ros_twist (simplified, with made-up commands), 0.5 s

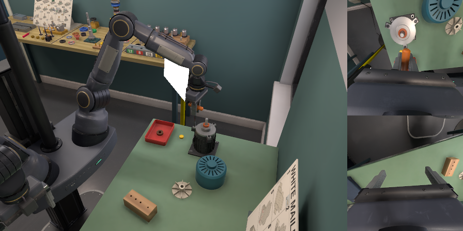R 318 -289 1081, 0 0 -100, 0 100 0, 110. L 443 415 1036, 0 0 -100, -3 -100 0, 16. Camera 841 -414 1751, -41 66 -63, 85 52 0

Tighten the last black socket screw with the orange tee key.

right_twist: {linear: {x: 0.000, y: 0.000, z: 0.000}, angular: {x: 0.00, y: 0.00, z: 0.00}}
right_gripper: {position: 0.110}
left_twist: {linear: {x: 0.001, y: 0.001, z: -0.001}, angular: {x: -0.01, y: 0.00, z: -2.21}}
left_gripper: {position: 0.000}
